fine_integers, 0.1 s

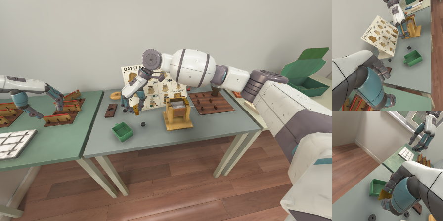R 703 -152 155, 1 0 -100, 14 99 1, 15, tips 21 39 153, 30 75 154, 5 75 154. L 792 182 225, 0 0 -100, -33 95 0, 48, tips 21 -24 153, 30 -92 155, 6 -92 154. Base. Head -30 41. Camera 211 -43 566, 65 -38 -66, -51 -86 0
70293,-15186,15504,2215,31274,73,1527,2137,3944,15281,2996,7476,15443,540,7547,15385,79155,18174,22465,5204,-30966,12,4762,2104,-2370,15340,2962,-9161,15497,607,-9184,15440,0,0,0,-5310,7224

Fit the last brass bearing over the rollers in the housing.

69725,-20496,17058,3169,31225,-66,54,2252,5222,14924,2935,6618,15167,562,7150,15212,79102,18162,22396,5201,-30960,-7,4764,2085,-2373,15343,2960,-9192,15471,605,-9110,15395,-4,-1,0,-5310,7224
